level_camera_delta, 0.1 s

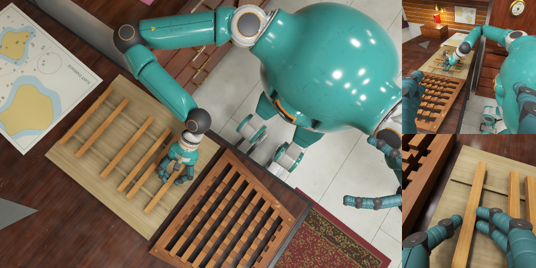R -87 1024 177, -35 77 -54, -92 -17 36, 19, tips 0 -19 145, 12 18 147, -12 18 147. L 354 709 140, -82 38 44, 46 -3 89, 126, tips 0 75 145, 12 -74 147, -12 -74 147. Base. Camera 1836, 0 95 30, 100 0 0

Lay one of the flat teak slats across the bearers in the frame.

R500500500500500500495t500503501i500500500m500496501 B500500500
